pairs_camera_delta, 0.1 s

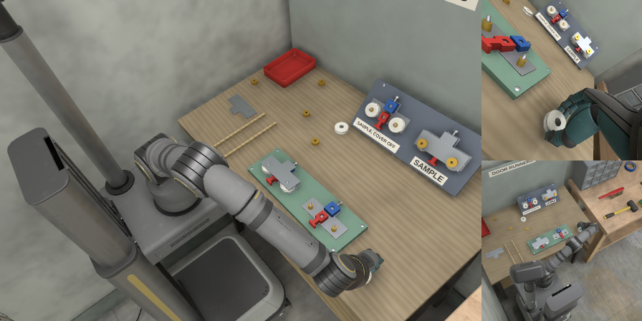R 281 259 859, 17 61 77, 80 -54 25, 34, tips 13 15 105, 17 62 105, 3 61 105. Base. Camera 891, -17 -61 -77

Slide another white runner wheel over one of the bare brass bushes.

position x=-7 y=-24 z=-26 rotation rx=+0.1 ry=-0.4 rz=+0.3 grip=-15 thumb thumb_x=+2 thumb_y=+29 thumb_z=-9 index index_x=+0 index_y=-18 index_z=-5 middle middle_x=+1 middle_y=-11 middle_z=-4 | base forward=+0 left=+0 turn_left=+0.0
